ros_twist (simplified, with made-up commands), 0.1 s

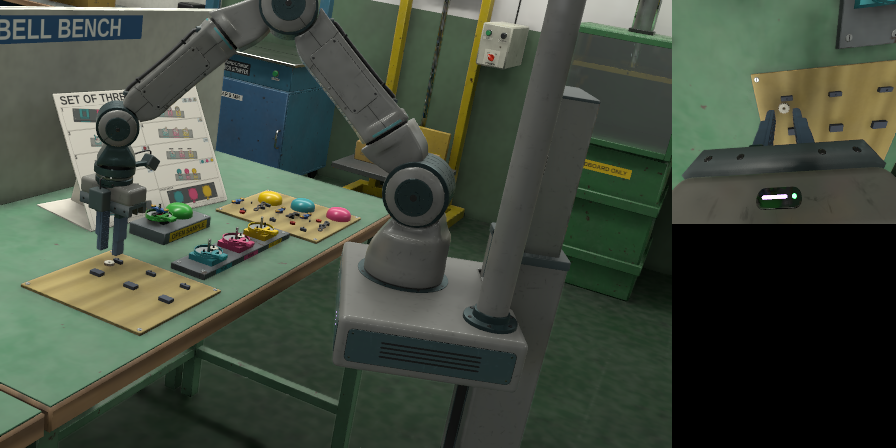R 588 12 38, 0 0 -100, -91 42 0, 25. Base. Camera 225 1330 595, -2 -95 -32, -99 -3 15

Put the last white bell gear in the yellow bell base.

twist: {linear: {x: 0.001, y: 0.000, z: -0.060}, angular: {x: 0.00, y: 0.00, z: 0.00}}
gripper: {position: 0.025}
cmd_vel: {linear: {x: 0.000, y: 0.000}, angular: {z: 0.00}}
